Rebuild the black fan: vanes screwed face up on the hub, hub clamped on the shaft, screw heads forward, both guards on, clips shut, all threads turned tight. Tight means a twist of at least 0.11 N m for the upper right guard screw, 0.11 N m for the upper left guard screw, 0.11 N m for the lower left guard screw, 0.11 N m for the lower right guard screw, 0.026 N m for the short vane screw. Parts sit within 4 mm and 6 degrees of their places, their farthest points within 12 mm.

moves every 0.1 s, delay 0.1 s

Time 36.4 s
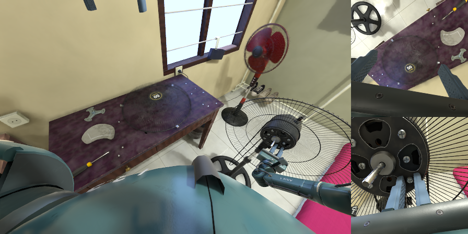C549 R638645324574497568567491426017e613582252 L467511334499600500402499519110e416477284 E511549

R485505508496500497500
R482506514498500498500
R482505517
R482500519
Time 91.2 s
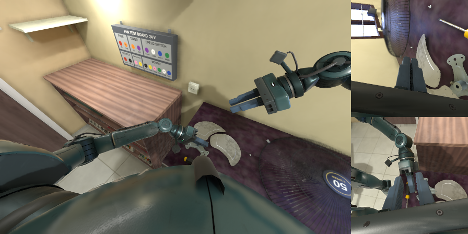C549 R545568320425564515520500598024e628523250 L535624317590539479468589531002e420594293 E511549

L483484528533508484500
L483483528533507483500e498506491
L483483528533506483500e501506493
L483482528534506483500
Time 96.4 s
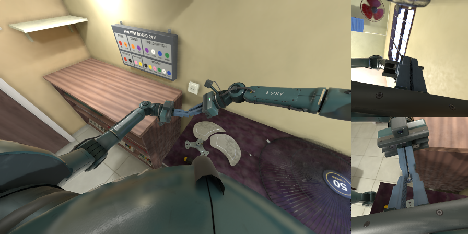C549 R516603347425564515520500598012e603540285 L516605346598500480520500598002e426598291 E511549

hold
hold
R500500500500500500497
hold
hold
L500500500500500500518
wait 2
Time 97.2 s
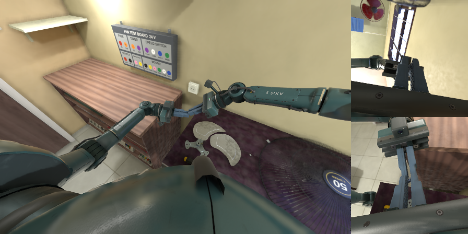C549 R516603347425564515520500598008e603540285 L516605346598500480520500598010e426598291 E511549

hold
hold
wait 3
R507499499505496499500 L486500503500500500503
R514499498509491497500 L471500506501500500500
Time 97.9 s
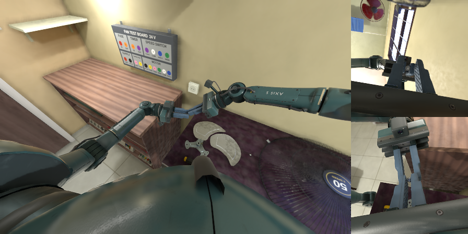C549 R517603347425564515519500598008e603540285 L515605346598500480520500598020e426598291 E511549

R516508497511484494500 L459501509506498502500
R514518498512478490500 L456502511512497505500
R513525498512474488500 L461503512521497510500
R513525499512474488500 L469504512528498514500e471486499
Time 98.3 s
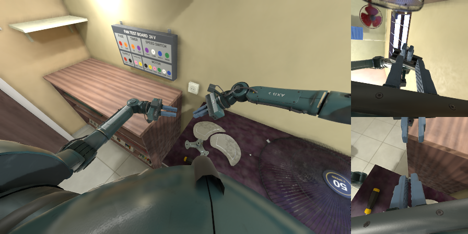C549 R522607346428569509498485599008e604543284 L500606349598505483518492598023e418596290 E511549

R514526498511474487500 L472504512532498516500e471484498
R515525498511475487500 L472504513532498517500
R515524499511475487500 L472504514532498517500
R515525499511475487500 L471504514532499518500
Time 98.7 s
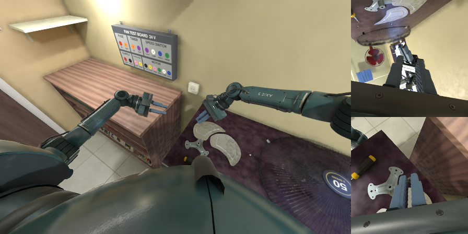C549 R529619345443582495453472584008e598546288 L486608355593536497522451584023e407590289 E511549

R515525500512475487500 L471503514531500518500
R515525501512474488500e487500507 L471503514529502519500
R515524501511474488500 L471503514528504520500
R516523502511475487500 L470502514526505522500
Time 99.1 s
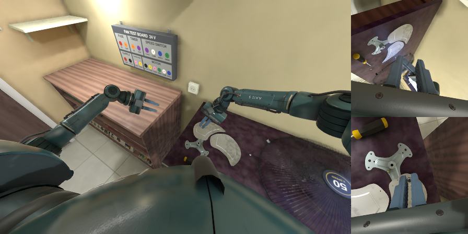C549 R536629345462592492421472555008e592547291 L474609361581557516540427555023e397585285 E511549

R516524501511475487500 L470502513524507523500
R515523501512474487500 L470502513523508525500
R514523502511474488500 L469503512521509527500
R512522502509474488500 L469502512519510528500
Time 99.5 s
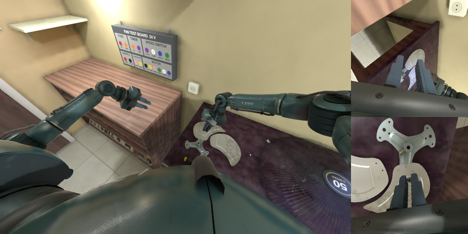C549 R542639345482598497403483517008e588548293 L461610367560573532570432523023e391578285 E511549

R509522501506474489500 L468501513518511529500
R505522500503474490500 L468501513518511529500
R502523500501479493500 L468501513518511530500
R501522500500485496500 L470499513517511529500
